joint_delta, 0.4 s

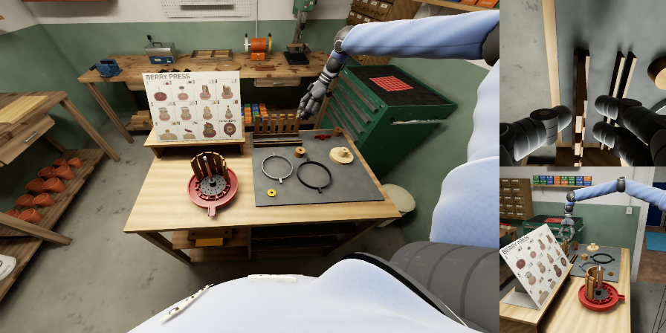R joints 112 50 -125 79 -62 36 -49, 871 -439 1024, 2 39 -92, -99 13 4, 23, tips 0 -23 177, 15 22 178, -15 22 178. Torso joints 728. Base. Head -10 50. Camera 134 -22 1539, 63 -11 -77, -18 -98 0

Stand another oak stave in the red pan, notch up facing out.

R481499502503516482503499t500501500i500500500m500500500 B500500500
